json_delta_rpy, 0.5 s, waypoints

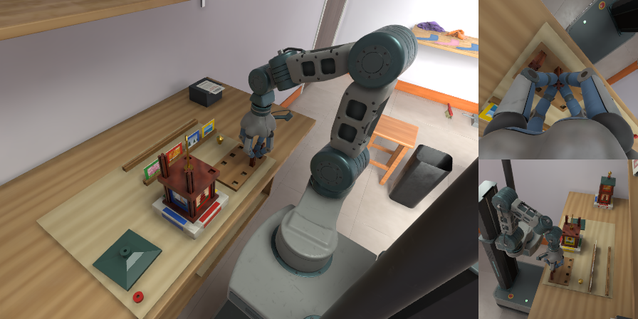R 345 -193 87, 0 0 -100, -6 100 0, 10, tips 0 -15 156, 15 0 157, 0 14 157, -13 0 157. Base. Camera 31 381 655, 40 -61 -68, -80 -60 8

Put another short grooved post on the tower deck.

{"arm": {"position": {"x": 4.8, "y": 12.8, "z": 27.4}, "grip": 0.00, "thumb": {"thumb_x": 0.0, "thumb_y": 16.8, "thumb_z": -9.8}, "index": {"index_x": -26.5, "index_y": 0.0, "index_z": -17.7}, "middle": {"middle_x": 0.0, "middle_y": -27.0, "middle_z": -18.0}, "ring": {"ring_x": 27.6, "ring_y": 0.0, "ring_z": -18.9}}}
